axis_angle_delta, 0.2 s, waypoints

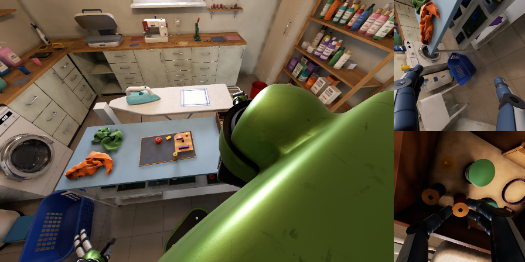R 343 -867 64, 0 1 -100, 20 98 1, 22, tips 0 -20 145, 12 20 147, -12 20 147. L 368 250 142, 72 8 -69, -69 -7 -72, 126, tips 0 75 145, 12 -74 147, -12 -74 147. Base. Head -48 52. Camera 82 -59 855, 41 -46 -79, -74 -67 0

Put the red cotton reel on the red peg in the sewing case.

right position: -0.1 0.0 -0.3; rotation: -0.92 -0.20 -0.34 0.1; gripper: 0.7; thumb: 0.0 0.4 -0.1; index: 0.0 -0.4 -0.1; middle: 0.0 -0.4 -0.2
left position: 0.0 0.0 0.0; rotation: -0.99 -0.09 0.09 0.1
base: 0.0 0.0 0.0
